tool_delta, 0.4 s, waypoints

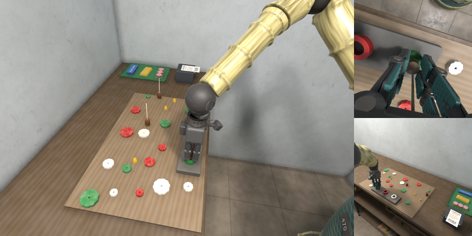R 80 531 453, 0 100 0, -16 0 -99, 21. Camera 607, 3 64 77, 100 -5 0

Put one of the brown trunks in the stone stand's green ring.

R500500501500500501514
